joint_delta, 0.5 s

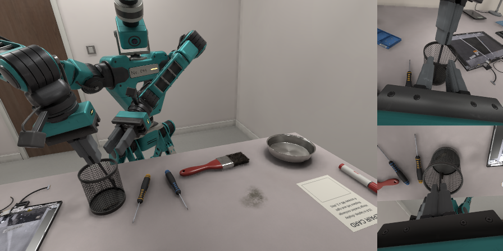R joints -34 119 28 88 -51 84 44, 426 -395 143, -8 25 -97, -58 -80 -16, 5. L joints 112 -22 -120 86 5 -29 -54, 396 -331 124, 40 -85 -34, -90 -43 0, 27. Torso joints 141. Camera 846 -504 369, -64 65 -41, 73 68 -7

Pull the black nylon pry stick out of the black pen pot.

R453517547476490541354495 L502500500500501501500500 T499
